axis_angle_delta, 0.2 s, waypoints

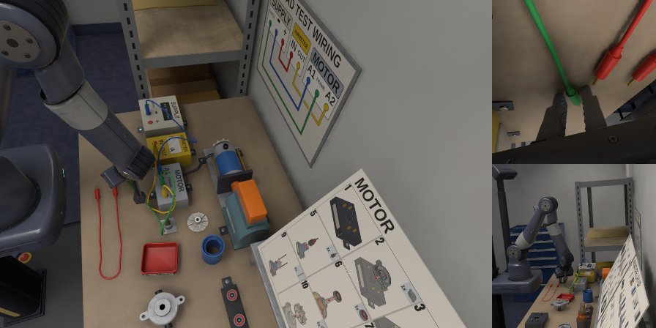R 318 65 16, -29 50 -82, -87 -50 0, 21. Base. Camera 430 -483 765, 28 53 -80, 94 -31 12

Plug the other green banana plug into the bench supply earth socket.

position: -0.1 0.1 -0.1; rotation: -0.91 -0.40 -0.09 0.1; gripper: 0.2
base: 0.0 0.0 0.0
